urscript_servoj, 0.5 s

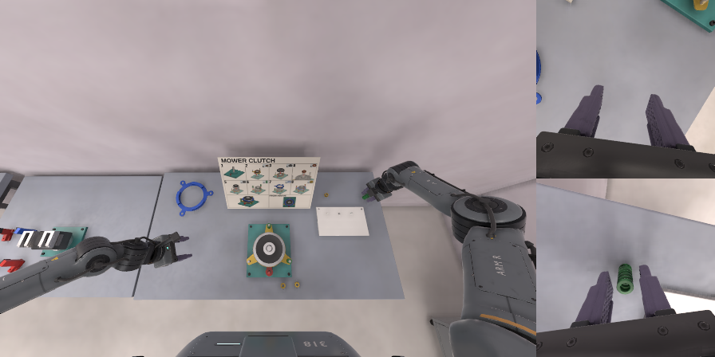R joints 67 43 -122 48 -42 15 -5, 490 -503 38, 0 0 -100, -92 -39 0, 36. L joints 81 88 -132 128 -30 -14 -139, 242 320 158, 12 -33 -94, -94 -34 0, 55. Torso joints 643. Base. Head 0 67. Camera 218 0 902, 39 0 -92, 0 -100 0
servoj([1.1762, 0.7498, -2.1368, 0.8462, -0.7246, 0.2675, -0.0904]) # right
rq_move(158) # right
servoj([1.4057, 1.5394, -2.3067, 2.2311, -0.5221, -0.2528, -2.4186]) # left
rq_move(105) # left
set_torso([0.643])
set_base([0.000, 0.000, 0.0000])
set_head([-0.0008, 1.1692])

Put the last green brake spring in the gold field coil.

servoj([1.1757, 0.7488, -2.1371, 0.8453, -0.7251, 0.2680, -0.0905]) # right
rq_move(255) # right
